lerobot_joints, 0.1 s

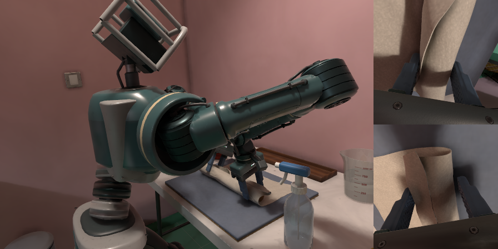R joints 110 33 -128 133 -109 61 10, 347 -126 790, 22 0 -98, -98 -3 -22, 60. L joints 94 27 -114 96 -60 80 -28, 350 100 785, -50 -1 -86, -86 -2 50, 42. Torso joints 292. Base. Camera -190 -674 1209, 48 85 -23, 86 -51 -9
{"right_j1.pos": 110.0, "right_j2.pos": 33.1, "right_j3.pos": -127.6, "right_j4.pos": 132.6, "right_j5.pos": -109.2, "right_j6.pos": 61.4, "right_j7.pos": 10.4, "right_grip.pos": 55, "left_j1.pos": 94.4, "left_j2.pos": 26.8, "left_j3.pos": -114.4, "left_j4.pos": 96.4, "left_j5.pos": -59.7, "left_j6.pos": 80.1, "left_j7.pos": -28.3, "left_grip.pos": 38, "t1.pos": 291.6, "forward.pos": 0.0, "left.pos": 0.0, "turn_left.pos": 0.0}

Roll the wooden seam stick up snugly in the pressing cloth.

{"right_j1.pos": 107.6, "right_j2.pos": 32.0, "right_j3.pos": -129.0, "right_j4.pos": 137.3, "right_j5.pos": -124.8, "right_j6.pos": 65.9, "right_j7.pos": 22.1, "right_grip.pos": 55, "left_j1.pos": 90.9, "left_j2.pos": 24.4, "left_j3.pos": -113.6, "left_j4.pos": 88.1, "left_j5.pos": -53.7, "left_j6.pos": 86.9, "left_j7.pos": -33.5, "left_grip.pos": 29, "t1.pos": 292.3, "forward.pos": -0.1, "left.pos": 0.0, "turn_left.pos": 0.0}
